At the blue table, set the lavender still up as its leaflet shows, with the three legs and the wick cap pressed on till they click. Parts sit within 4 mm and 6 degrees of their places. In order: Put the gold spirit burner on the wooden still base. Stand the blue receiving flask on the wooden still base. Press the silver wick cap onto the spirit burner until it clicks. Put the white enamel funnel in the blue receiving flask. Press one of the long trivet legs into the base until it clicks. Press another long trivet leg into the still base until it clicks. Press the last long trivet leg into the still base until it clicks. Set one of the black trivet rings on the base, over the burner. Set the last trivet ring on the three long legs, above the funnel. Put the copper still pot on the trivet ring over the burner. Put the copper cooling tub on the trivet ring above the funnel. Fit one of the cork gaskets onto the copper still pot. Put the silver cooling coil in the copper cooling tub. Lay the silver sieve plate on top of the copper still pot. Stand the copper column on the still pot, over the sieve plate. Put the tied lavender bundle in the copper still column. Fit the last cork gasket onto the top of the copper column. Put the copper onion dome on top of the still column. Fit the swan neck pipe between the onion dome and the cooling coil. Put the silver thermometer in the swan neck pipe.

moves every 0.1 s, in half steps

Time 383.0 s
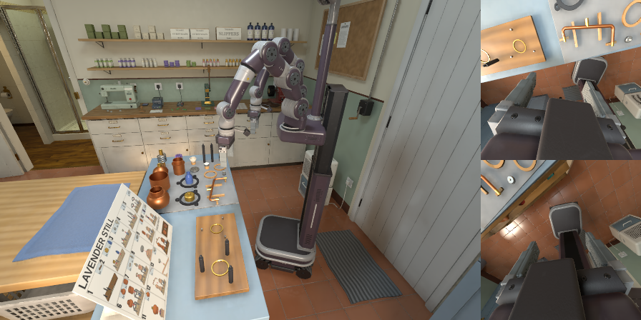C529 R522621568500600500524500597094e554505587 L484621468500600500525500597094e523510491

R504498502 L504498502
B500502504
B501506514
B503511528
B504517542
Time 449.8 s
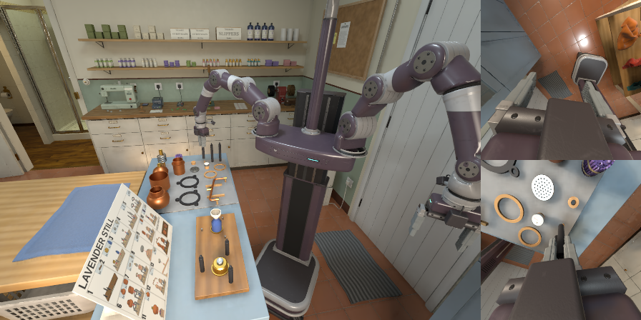C529 R437649572499600500425499567016e473541543 L633620355500600500414500551094e623510399

R497470411
R496490394
R498498388498502499500
R500502387
R502502387
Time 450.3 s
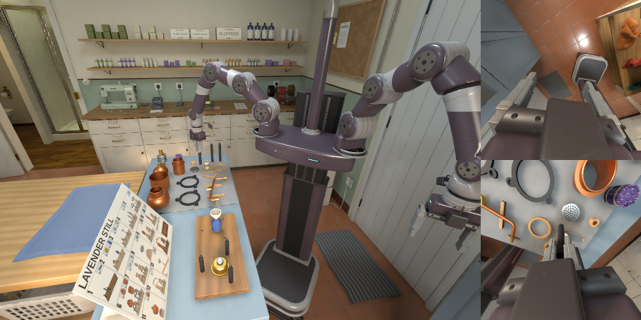C529 R437647544500600501426500567016e469532529 L633620355500600500414500551094e623510399

R504502386
R506502387
R506502389
R508502387
R510502388
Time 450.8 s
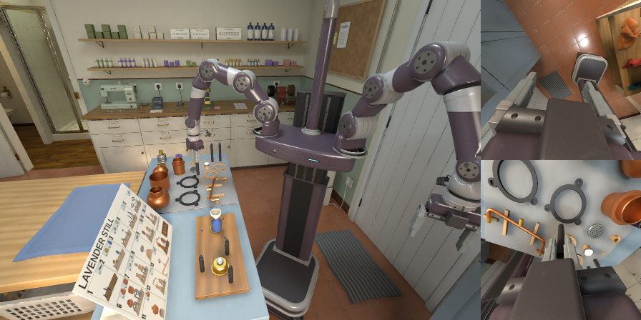C529 R438648515500600501426500567016e465528511 L633620355500600500414500551094e623510399

R512502388
R517502388
R517502388498502499500
R518500388
R520502389
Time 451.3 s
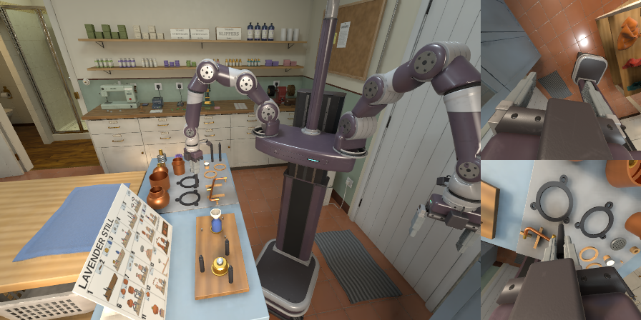C529 R442649487500600501427499568016e465526491 L633620355500600500414500551094e623510399

R522502390
R522502390
R524502390
R526502391
R528502391
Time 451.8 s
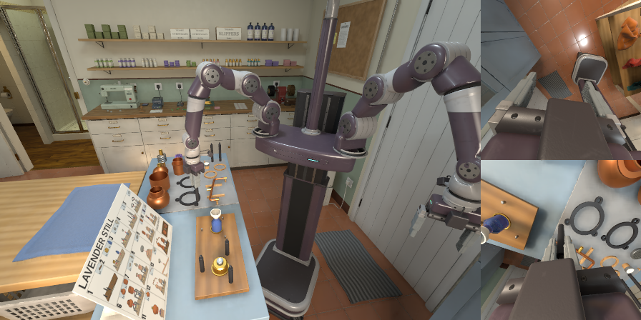C529 R448650458500600501427499568016e469527470 L633620355500600500414500551094e623510399

R530502392
R532502393
R531502394498502499500
R530502405
R528502417
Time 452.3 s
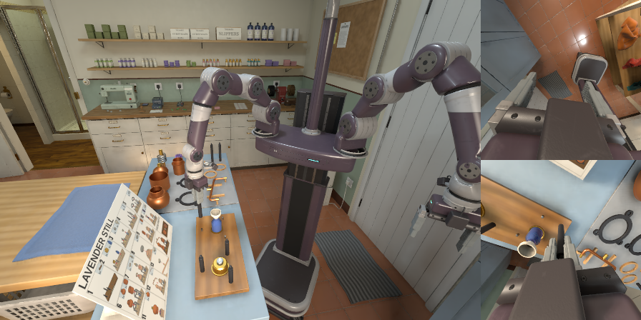C529 R456651432500600501427499569016e477530452 L634620355500600500414500551094e623510399

R519500441
R511498464
R505498483
hold
hold
hold
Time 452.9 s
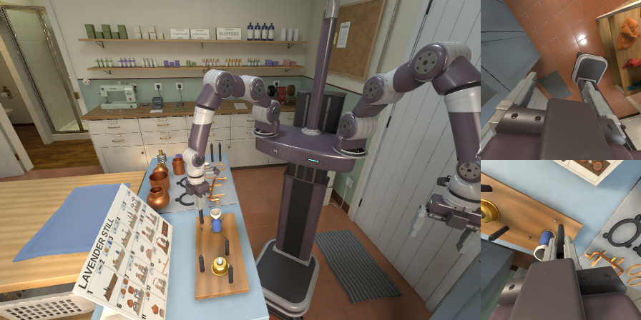C529 R458651425500600500427500569016e480532447 L634620355500600501414500551094e623510399

hold
hold
R501498504
R500498506
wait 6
R502502486
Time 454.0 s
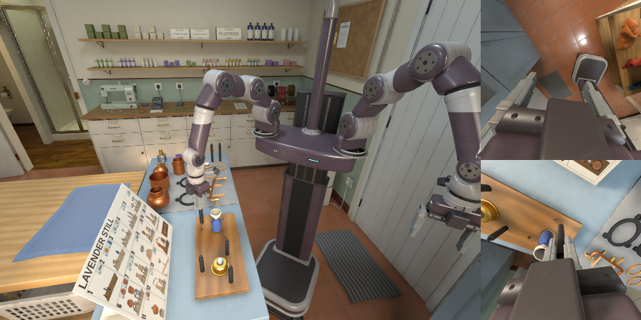C529 R458651425500600500427500569016e480532448 L634620355500600501414500551094e623510399

R502506473
R502512473
R502516482
R501520492
R501520498
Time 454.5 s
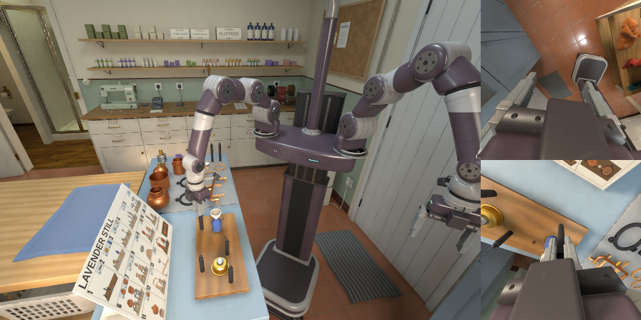C529 R458654420500600501427500569016e480536444 L634620355500600501414500551094e623510399

R501518503
R501518503
R501518503
R501522503
hold
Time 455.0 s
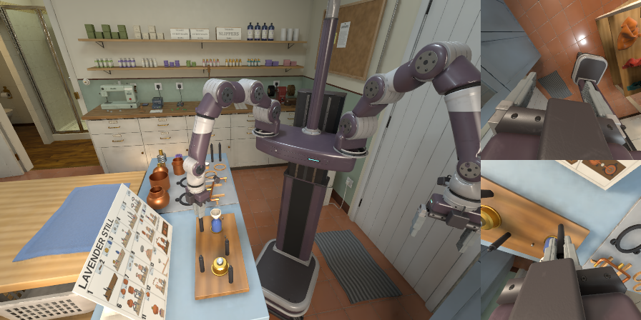C529 R458657420500600500427500569016e480539443 L634620355500600500414500551094e623510399

R499522502
hold
hold
R499514502
R499506502
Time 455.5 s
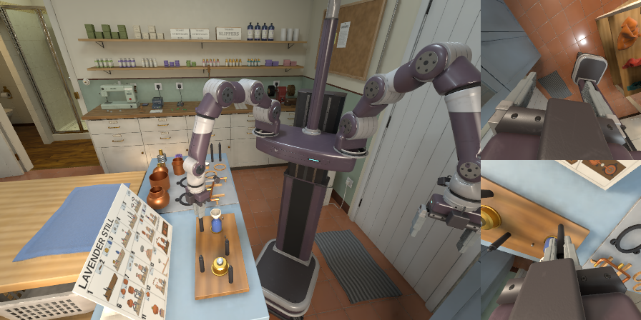C529 R458657420500600500427500569016e480539443 L634621355500600500414500551094e623510399

R500500500
R500494500
R500492500
hold
hold
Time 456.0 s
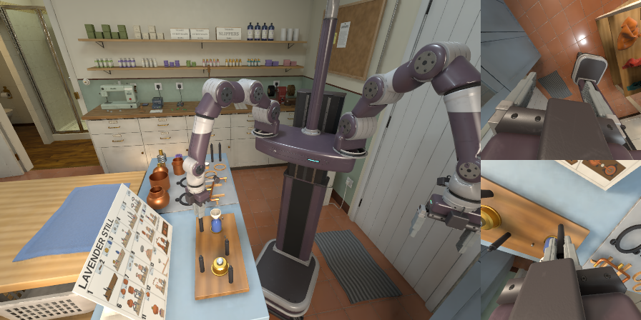C529 R458657420500600500427500569016e480538443 L633620355500600501414500551094e623510399

R501492503500500500514
hold
hold
R501500503
hold
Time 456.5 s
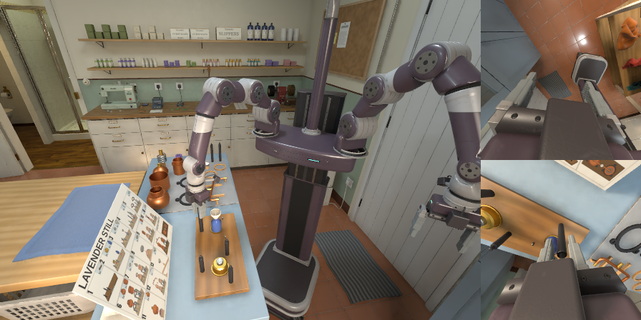C529 R458656420500600500427500569030e480538443 L634620355500600500414500551094e623510399

hold
hold
hold
R501482503
R501462503
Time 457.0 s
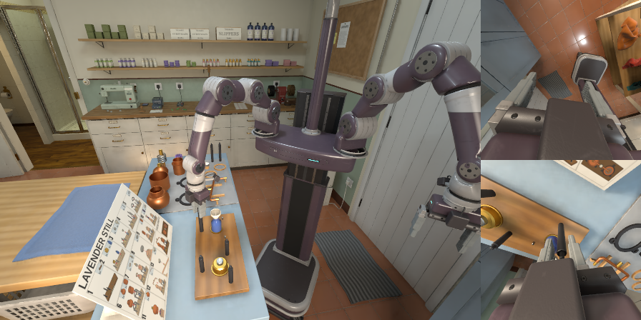C529 R458654420500600500427500569030e480537444 L634620355500600501414500551094e623510399

R498434506
R496416513
R491422535
R487444561
R481472588501502498500
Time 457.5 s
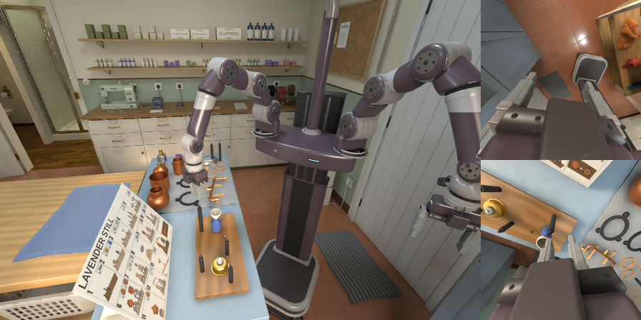C529 R456638428500600500427500569030e483523452 L634620355500600501414500551094e623510399

R475490605
R475498614500502500500
R478500615502502501503
R480498615502502501500
R482498616
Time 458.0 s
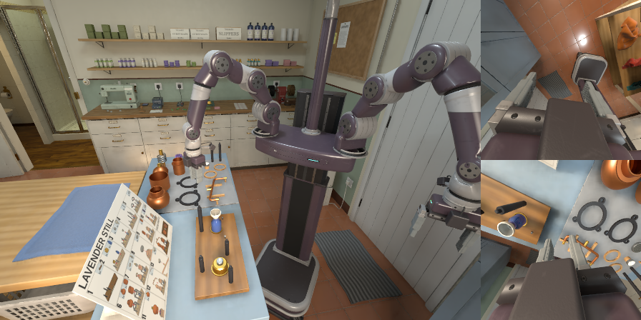C529 R450637457500600499428501570033e478518469 L633620355500600501414500551094e623510399

R485498615
R487500615502502501500
R489500616
R489500616502502501504
R490498617
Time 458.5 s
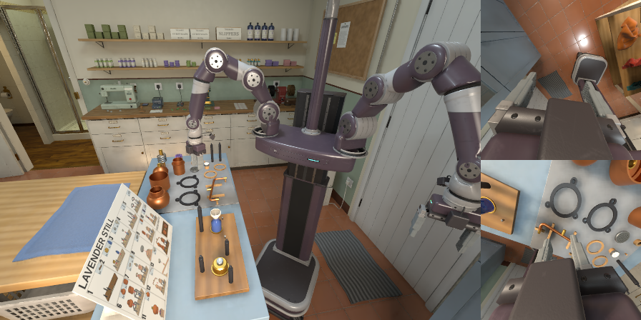C529 R447637486500600499429501571037e474516487 L633620355500600501414500551094e623510399

R492498617502502501500e489498574 Le499500502
R496498618
R496500618
R499500617
R501500616503502499503
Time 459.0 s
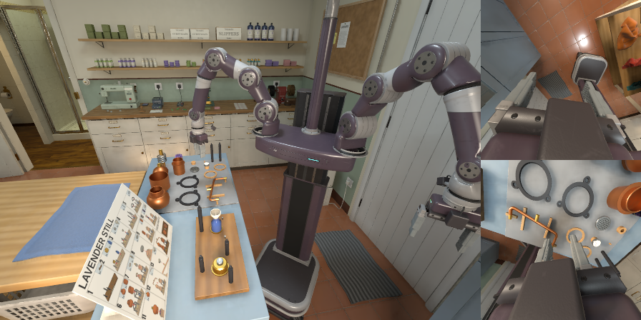C529 R445637515500600498430501571039e473516507 L633620355500600501414500551094e623510399

R505498617
R505498617504502501500
R507500618504502501500
R508500616
R510500614502502501500
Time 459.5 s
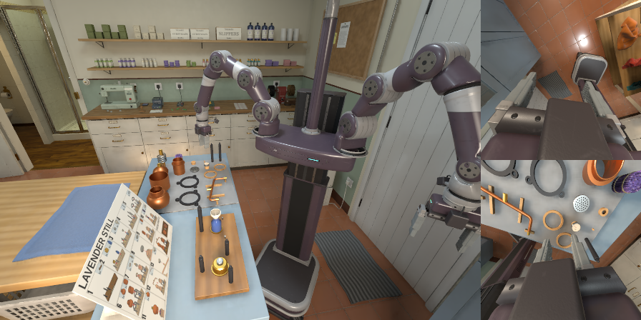C529 R447636544500600499431501572040e477519525 L633620355500600500414500551094e623510399

R512498615
R514498616
R517498612503502499500
R518500602
R516498589
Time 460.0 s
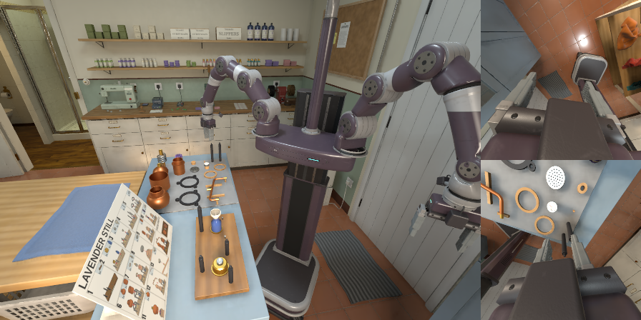C529 R450636572500600499432501573040e481526540 L633620355500600500414500551094e623510399

R511498564
R508498540
R505500518
R502500507502502501500
hold
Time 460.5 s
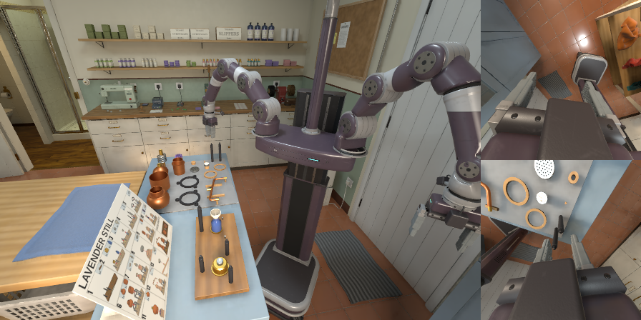C529 R451636580500600499432500574040e483529545 L633620355500600500414500551094e623510399

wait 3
R501498498
R499498496
hold
R501498498
hold
hold
R500510500
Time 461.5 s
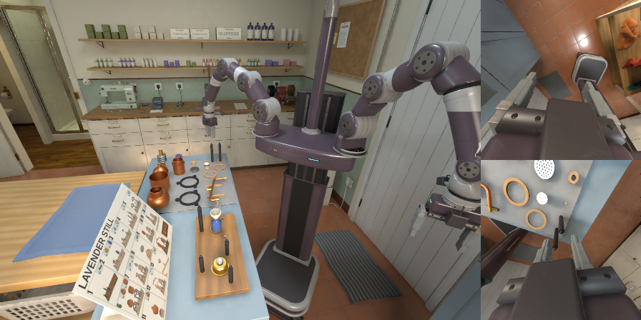C529 R451636579500600500433500574040e483528545 L633620355500600500414500551094e623510399

R500524500
R501544498
R503560499
R500566500
R500564500
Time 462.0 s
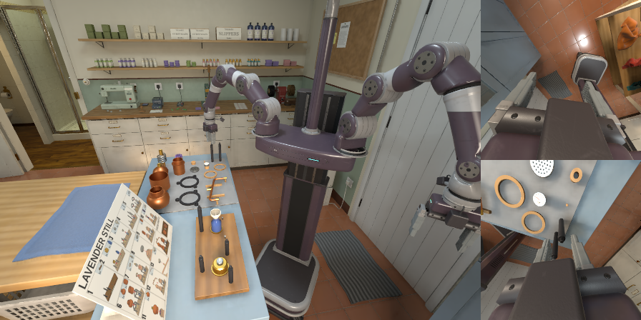C529 R451648579500600499433501574040e480537548 L633620355500600500414500551094e623510399

R500556500
R503548499
R503534499
R501520498
R500508500
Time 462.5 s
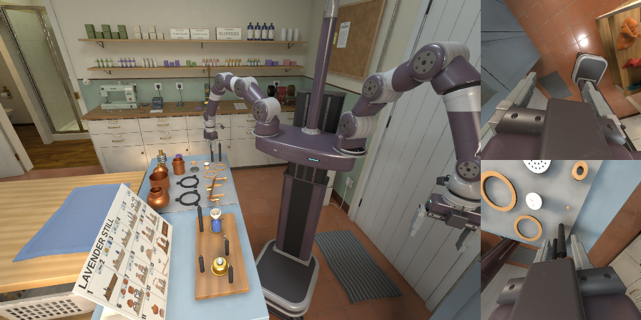C529 R451660579500600499433501574040e478546550 L633620355500600500414500551094e623510399

hold
hold
R503498499500500500460
hold
R501498498
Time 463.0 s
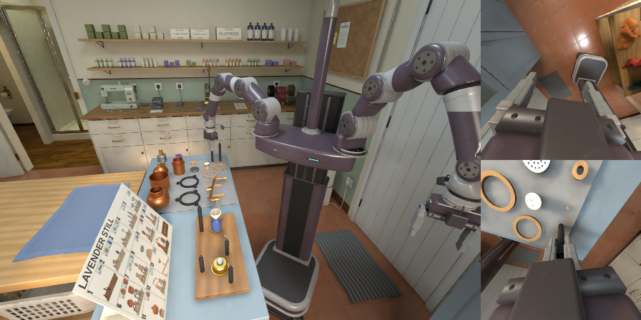C529 R451660579500600500433500574016e478546550 L633620355500600500414500551094e623510399

hold
hold
hold
R500482500
R501464498
R497450489500498500500
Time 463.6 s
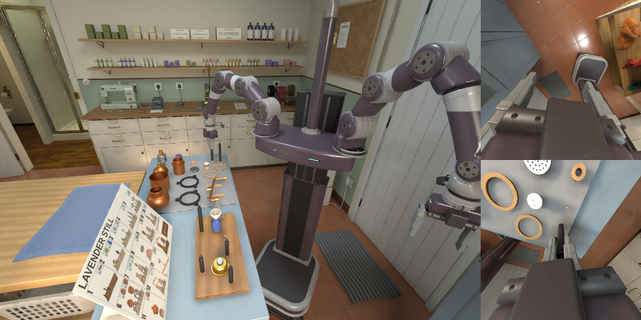C529 R451656579500600500432500574016e479544550 L633620355500600500414500551094e623510399

R489446474
R478454445500496500500
R467466418500496500500
R464476401500494500500
R464480394498494499500
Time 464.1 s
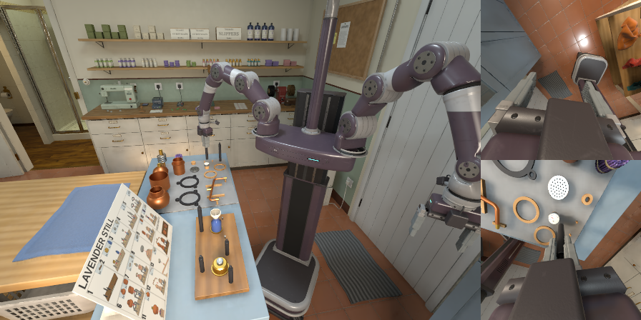C529 R444646561500600501430499571016e475533539 L633620355500600500414500551094e623510399

R467482391498494499500
R474484389498494499500
R479482386497494501500
R484482386497494501500
R490482386498494499500
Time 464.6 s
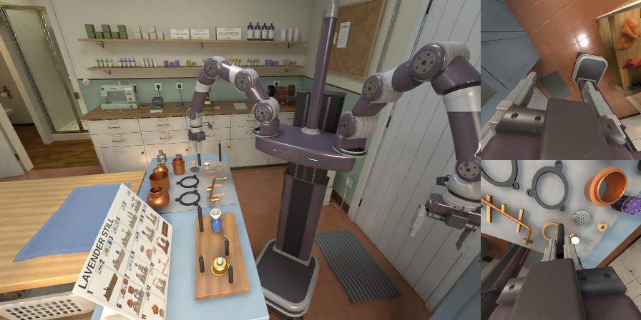C529 R438642532500600501426500567016e470526521 L633620355500600500414500551094e623510399

R494484387498494499500
R498484386498492499500
R503484385
R509482385498494499500
R513482387497494501500
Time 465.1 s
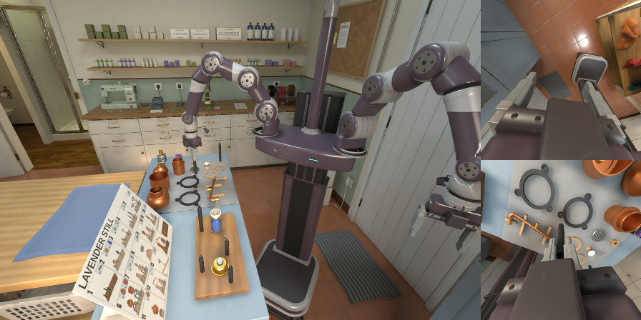C529 R438638503500600501423500563016e470520502 L633620355500600500414500551094e623510399

R518482388497492501500
R523482388498494499500
R527482389498494499500
R531484390498494499500
R536484392498494499500
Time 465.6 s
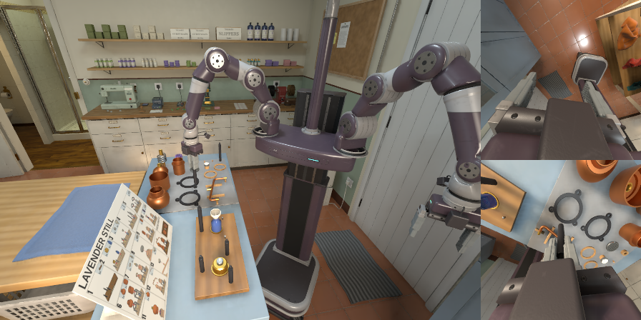C529 R445634474499600501419499559016e475515483 L633620355500600500414500551094e623510399

R540482393496494499500
R544480394496494499500
R549482398498492499500
R554482402498492499500
R558482403499494497500
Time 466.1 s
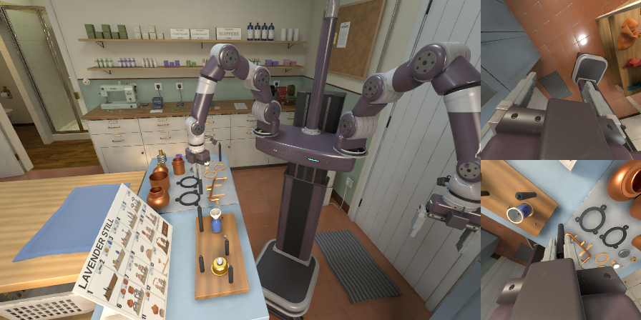C529 R457629447499600501416499554016e484512468 L633620355500600500414500551094e623510399

R562482404499494497500
R566482405498494499500
R571480409496494499500
R573484416497492497500
R570500426499492497500
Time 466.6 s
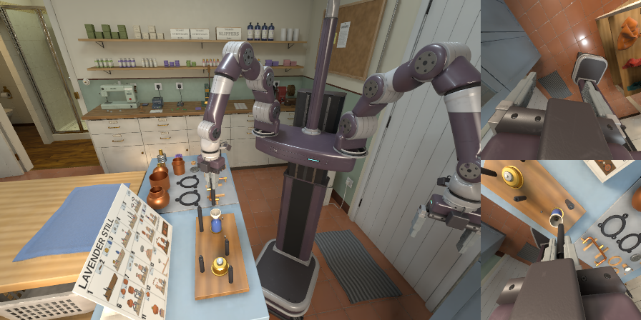C529 R474625424499600500413499549016e497510456 L634620355500600500414500551094e623510399

R564522436
R548554454498496499500e508536442 Le499500502
R532582470
R514594488
R504588499
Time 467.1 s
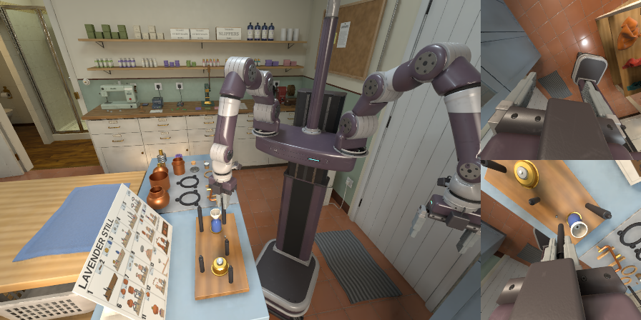C529 R483643415500600501412500547016e498521442 L634621355500600501414500551094e623510399

R501564503
R501540504
R499518504
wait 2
R499498502
hold
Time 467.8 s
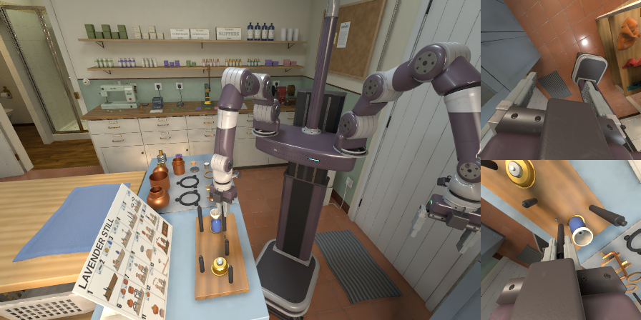C529 R483651415500600500412500547016e496529438 L634620355500600501414500551094e623510399

hold
hold
R499498504
hold
hold
R501498504
hold
hold
R499498502
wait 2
R502502488 Le498508508
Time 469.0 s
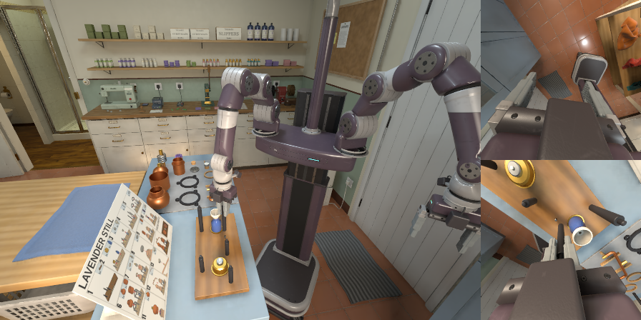C529 R483651415500600500412500547016e496529438 L634620355500600501414500551094e623510399

R505506477
R505512477
R503514484
R502520494
R500520500
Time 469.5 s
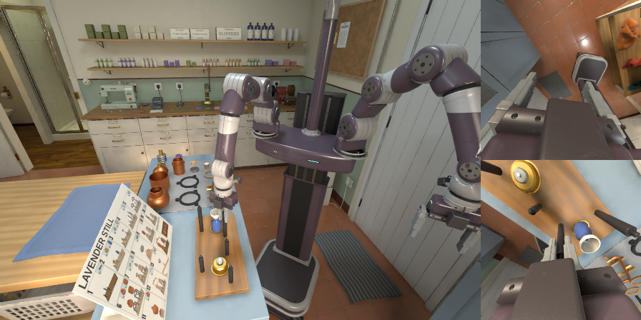C529 R484654410500600500412500547016e497533435 L634620355500600500414500551094e622511400

R499520504
R499520504
R499518502
R501520503
hold
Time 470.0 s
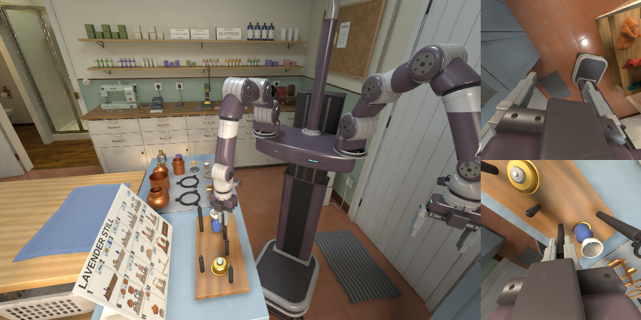C529 R484657410500600500412500547016e496536434 L634620355500600500414500551094e622511400

hold
hold
R501512503
R501506503
R501498503
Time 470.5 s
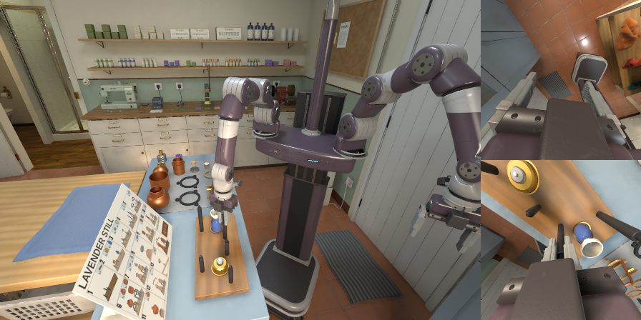C529 R484657410500600500412500547016e497536434 L634621355500600500414500551094e622511400

R501494503
R501492503
hold
hold
R501492503500500500514
